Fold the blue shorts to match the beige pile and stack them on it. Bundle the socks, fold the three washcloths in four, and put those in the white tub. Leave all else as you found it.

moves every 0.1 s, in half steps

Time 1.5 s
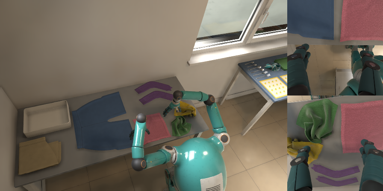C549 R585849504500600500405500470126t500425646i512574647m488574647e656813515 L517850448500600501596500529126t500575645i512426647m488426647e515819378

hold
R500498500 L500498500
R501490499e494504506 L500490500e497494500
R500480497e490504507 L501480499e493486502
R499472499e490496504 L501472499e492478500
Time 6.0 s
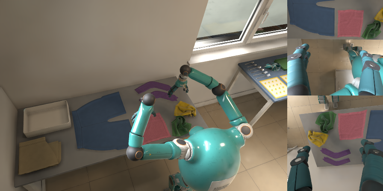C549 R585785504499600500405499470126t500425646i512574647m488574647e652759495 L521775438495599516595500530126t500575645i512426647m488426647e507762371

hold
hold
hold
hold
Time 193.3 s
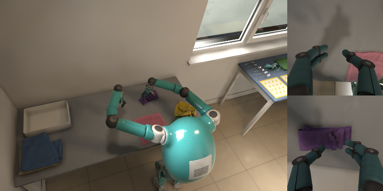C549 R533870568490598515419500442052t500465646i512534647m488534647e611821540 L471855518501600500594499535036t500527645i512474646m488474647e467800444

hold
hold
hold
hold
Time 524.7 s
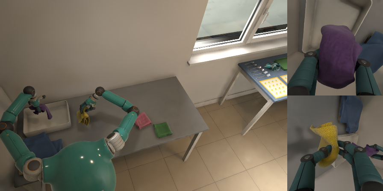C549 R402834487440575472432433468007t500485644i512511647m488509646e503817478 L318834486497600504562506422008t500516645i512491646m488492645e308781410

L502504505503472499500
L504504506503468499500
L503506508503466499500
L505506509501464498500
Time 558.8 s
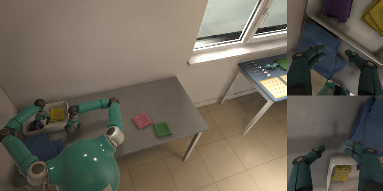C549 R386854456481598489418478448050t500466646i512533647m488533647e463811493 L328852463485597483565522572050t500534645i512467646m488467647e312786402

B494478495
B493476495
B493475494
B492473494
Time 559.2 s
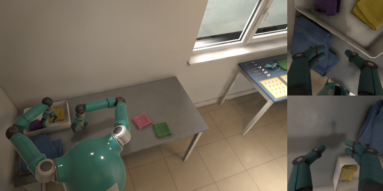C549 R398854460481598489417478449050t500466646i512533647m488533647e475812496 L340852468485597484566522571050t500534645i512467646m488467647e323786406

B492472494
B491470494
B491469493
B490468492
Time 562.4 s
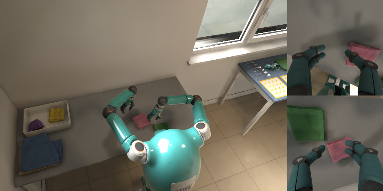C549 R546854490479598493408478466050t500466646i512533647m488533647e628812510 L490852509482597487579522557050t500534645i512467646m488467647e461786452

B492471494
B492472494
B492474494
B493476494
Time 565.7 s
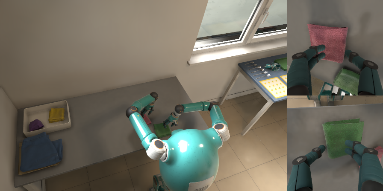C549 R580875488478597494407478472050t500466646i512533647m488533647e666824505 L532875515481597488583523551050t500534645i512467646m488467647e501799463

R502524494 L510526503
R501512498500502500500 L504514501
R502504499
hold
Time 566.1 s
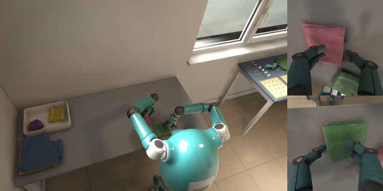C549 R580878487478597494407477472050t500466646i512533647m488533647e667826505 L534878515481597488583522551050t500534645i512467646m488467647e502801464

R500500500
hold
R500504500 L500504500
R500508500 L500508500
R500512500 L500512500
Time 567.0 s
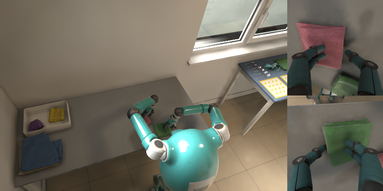C549 R580883487478597494407478472050t500466646i512533647m488533647e667828504 L533883515481597488583522550050t500534645i512467646m488467647e503804464

R502516501 L500514500
R500512500 L500512500
R500510500 L500510500
L500506500
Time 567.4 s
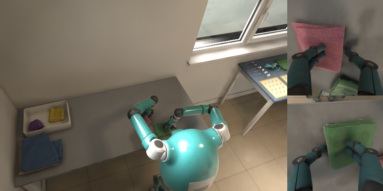C549 R580886487478597494407477472050t500466645i512533647m488533647e667829503 L533886515481597488583522551050t500534645i512467646m488467647e503805464

R500504500
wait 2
R496504499497500503500t500505500i500495500m500495500 L496502499499502504500t500495500i500505500m500505500
R494504498496500507500 L495500496496502507500
R494504498498500508500i500495500m500495500 L493502496496500507500t500495500i500505500m500505500
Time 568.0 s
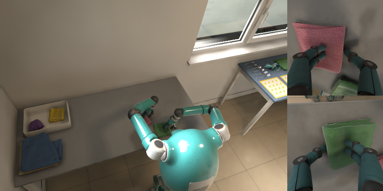C549 R580886487476597493407475473044t500469645i512530647m488530647e668830503 L533886515479597487583525550044t500531645i512470646m488470647e504805465

R494504498498500508500t500505500i500495500m500495500 L492502498496500507500t500495500i500505500m500505500
R492504498498500508500i500495500m500495500 L492500498496500507500t500495500i500505500m500505500
R492504498497500510500t500504500i500495500m500495500 L494500498496500507500t500496500i500505500m500505500
R494504498497500510500t500504500i500495500m500495500 L494500498496500507500t500496500i500504500m500505500
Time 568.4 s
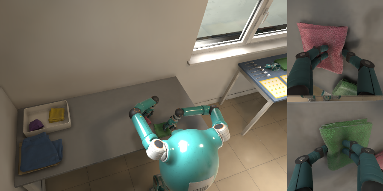C549 R578886487471595492409470473034t500473645i512525647m488525647e670831502 L532886514474595484582530549033t500525645i512476646m488475646e506805466

R494504498497500510500t500504500i500495500m500495500 L494500498496500507500t500496500i500504500m500505500
R494506498498500508500t500504501i500495500m500495500 L494500498496500507500t500496500i500504500m500505500
R494504498498500508500t500504501i500495500m500495500 L496500499496500507500t500496500i500504500m500505500
R494504498496500507500t500504501i500495500m500495500 L496502499496500507500t500496500i500504500m500505500
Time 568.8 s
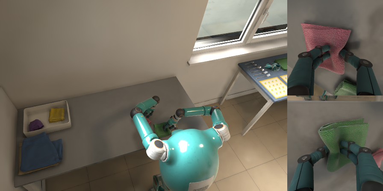C549 R577886487466593490410464473024t500479645i512520647m488520647e672832501 L531886513469593481580536548024t500521645i512480646m488480647e508806467

R496506499495500509500t500505500i500495500m500495500 L496502499496500507500t500495500i500504500m500505500
R497506497497500510500t500505500i500494500m500495500 L496502499496500507500t500495500i500504500m500505500
R497506497498500508500t500505500i500494500m500494500 L496502499496500507500t500495500i500505500m500506500
Rt500499500i500493499m500493499 Lt500495500i500505500m500506500
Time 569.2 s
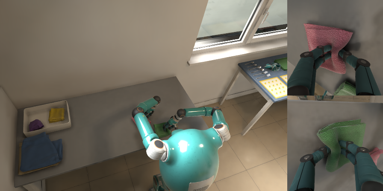C549 R577886486460591488413459474017t500483646i512517648m488517648e675833499 L530886513464591478578542547016t500517646i512484647m488484647e511806468

Rt500499500i500492499m500493499 Lt500494500i500505500m500506500
Ri500492499m500492499 Lt500493499i500506500m500507499
Ri500495499m500495499 Lt500498499i500506500m500508499
Rt500507498i500493497m500493497 Li500507499m500504498
R500508500t500513495i500488495m500489495 Li500508499
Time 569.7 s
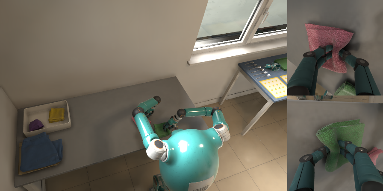C549 R576885486460591488413458474016t500481646i512514648m488514648e675834499 L530886513464591478578542546013t500517647i512487648m488487648e512806468

Rt500517494i500485494m500486494 Li500506499
Lt500491497i500507497m500508498
R500506500500500500500t500515494 Lt500485494i500511495m500513496
Lt500481492i500514493m500516494
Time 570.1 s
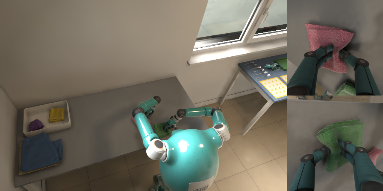C549 R576886486459591488413458474011t500484645i512512647m488513647e675834499 L530886513464591478578542546010t500516646i512489648m488489647e512806468

Lm500514494
hold
hold
R502500501499500502500 L500496500499500502500
R500492500499500504500 L500490500499500504500
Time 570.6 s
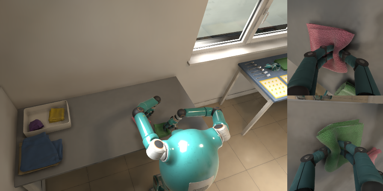C549 R576885486458590488414456474010t500484645i512512647m488512646e675834499 L530885513463590478577543546008t500515646i512490647m488490647e512806468

R498486499496500505500 L500482500497500503500
R498478499496500507500 L498476499496500505500
R496472499497500510500 L496470499496500507500
R494470498497500510500 L495470496496500507500
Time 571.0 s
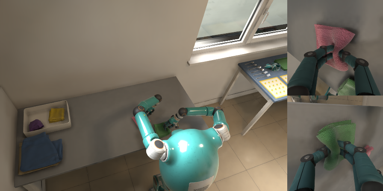C549 R575880486453587486417451475009t500484645i512511647m488511646e677833499 L529880512459588476575548545007t500514646i512490647m488490647e513803469

R495470496497500510500 L493470496496500505500t500484493
R492468498498500508500 L493470496496498505500
R490468497498500508500 L493470494496498505500
R490470497498500508500 L493470494496500505500
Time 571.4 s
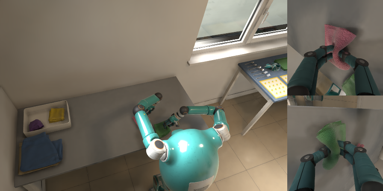C549 R574874485448584485419446476009t500484645i512511647m488511646e679831499 L527874511456586474573551545007t500514646i512490647m488490647e512800469

R490474497498500508500 L493472496
R490476497496500507500 L493476496497500503500
R492482498496500505500 L493482496497500503500
R496486499499500504500 L495486496497500503500
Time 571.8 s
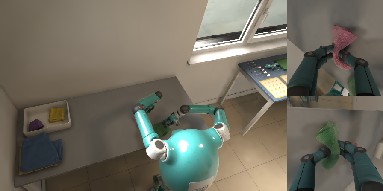C549 R572868485444581483422442477009t500485645i512511647m488511646e679830500 L526868510454584472572554543007t500514646i512490647m488490647e511797469

R498492499
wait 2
L500500500
hold
R499500498
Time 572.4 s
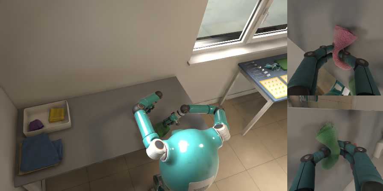C549 R571868485444581483422441477009t500485645i512511647m488511646e679830500 L526867510453584472572555543007t500514646i512490647m488490647e511796469

R494492498499500502500 L499492498499500502500
R490482497 L495482495499502502500e500476500
R484472498499500504500 L493472494499504504500e501460498
R480464499498500506500 L490464491496504505500e502454499
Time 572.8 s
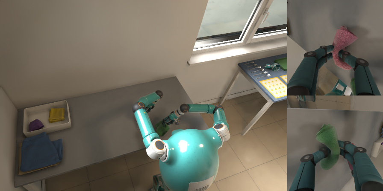C549 R569863484442580483424439477009t500485645i512511647m488511646e677829501 L524863509451583472572556541007t500514645i512490647m488490647e511791468

R479458502498502508500 L486458490496504507500e501450496
R480452505498502508500 L482450491496506507500e502446494
R485450508498500508500 L477450492496508507500e501446490
R490452514498500508500 L473452493496508507500e495454488
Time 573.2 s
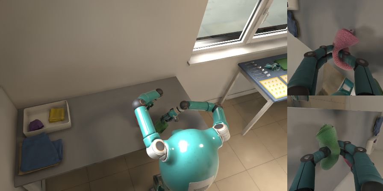C549 R565854485438577482427436478009t500485645i512511647m488511646e674826503 L521854507446580473571560537007t500514645i512490647m488490647e511780467

R499456520 L470454496496508505500
R505458526 L467456499497508503500
R511458534 L461458506497510503500
R517462538499502502500 L460462510497510503500e492470485
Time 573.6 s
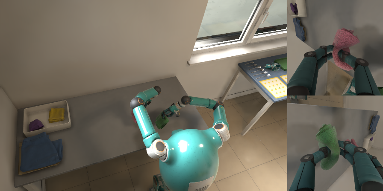C549 R566843492437575482428434479009t500485645i512511647m488511646e675821504 L512843508442577475571563530007t500514645i512490647m488490647e508773464

R524468540 L461466512499508504500e499466489
R528472541 L464468517499506502500e499472489
R530478543 L464476519498506501500
R530478543 L464476519499508504500
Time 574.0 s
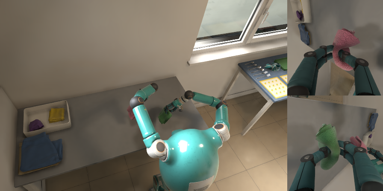C549 R572838500436575482428434479009t500485645i512511647m488511646e681816504 L505837511440576477572564527007t500514645i512490647m488490647e507768462

R532484542 L466482520499508504500
R534486542 L465484522499506502500
R536488543498502501500 L467486522499506502500
R536490543 L467490522499506502500
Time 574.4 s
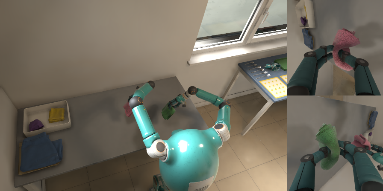C549 R580835510436574482428433480009t500485645i512511647m488511646e686814502 L497834516437575480572566523007t500514645i512490647m488490647e506768461

R536492541 L469492523499506502500
R538494542 L469492521499506502500
R537498539 L472494519
R532498536 L474496518499504502500
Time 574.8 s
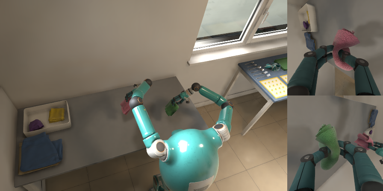C549 R588834519435574482428433480009t500485645i512511647m488511646e691813500 L490832521436575482572566520007t500514645i512490647m488490647e506769462

R526498528 L481498516
R519498520 L487498511
R511500511 L492500506500502500500
hold
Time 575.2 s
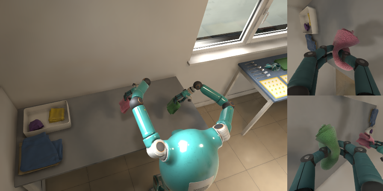C549 R592833522436574482428433480009t500485645i512511647m488511646e692813500 L488832523435574483572567519007t500514645i512490647m488490647e507770462

hold
hold
hold
hold
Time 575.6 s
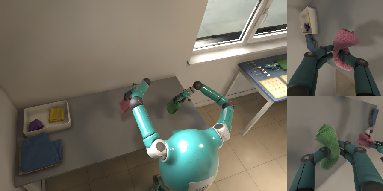C549 R591833522436574482428433480009t500485645i512511647m488511646e692813499 L488832523435574483572567519007t500514645i512490647m488490647e507770462

hold
hold
hold
hold
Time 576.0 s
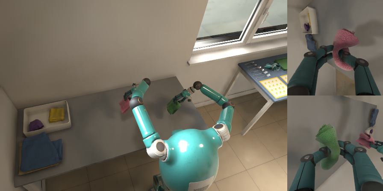C549 R591833522436574482428433480009t500485645i512511647m488511646e692813499 L488832523435574483572567519007t500514645i512490647m488490647e507770462

hold
hold
hold
hold
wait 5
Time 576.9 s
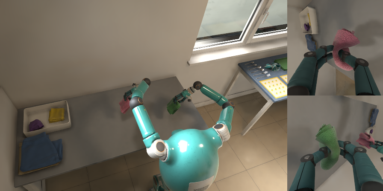C549 R591833522436574482428433480009t500485645i512511647m488511646e692813500 L488832523435574483572567519007t500514645i512490647m488490647e507770462

B500502500
B501504500
B501507500
B501509500
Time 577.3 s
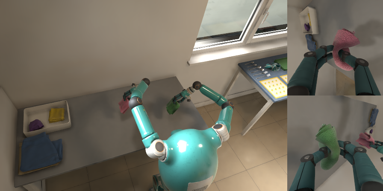C549 R589834522436574482428433480009t500485645i512511647m488511646e691813499 L486832522435574483572567519007t500514645i512490647m488490647e505770462

B501511499
B502513499
B502515500
B503517500
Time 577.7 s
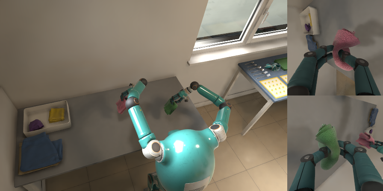C549 R584833521436574482428433480009t500485645i512511647m488511646e686813498 L480832521435574483572567519007t500514645i512490647m488490647e500770461

B503519499
B503521499
B503523499
B504525499
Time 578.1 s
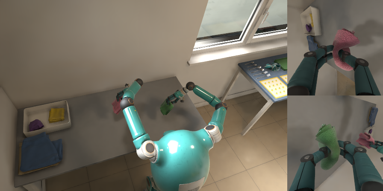C549 R576833520435574482428433481009t500485645i512511647m488511646e677813496 L472832520435574483572567519007t500514645i512490647m488490647e491770460

B504527499
B504528499
B504530499
B504531499
